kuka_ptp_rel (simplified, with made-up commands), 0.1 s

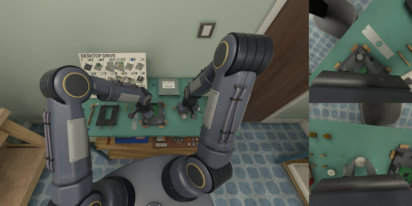R joints -9 32 -30 121 -9 25 -4, 371 -296 44, 0 0 -100, 7 100 0, 30. L joints -28 58 10 96 -37 45 -1, 410 -62 43, 0 0 -100, 91 42 0, 30. Torso joints 541. Base. Head -15 54. Camera 44 -20 724, 56 -15 -81, -26 -97 0

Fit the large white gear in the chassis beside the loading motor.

R: PTP_REL {A1 -2.06, A2 -0.87, A3 0.08, A4 0.11, A5 -0.71, A6 1.37, A7 0.45}
R: GRIP(0.8)
L: PTP_REL {A1 1.68, A2 -2.06, A3 0.51, A4 1.38, A5 -0.22, A6 0.53, A7 -2.76}
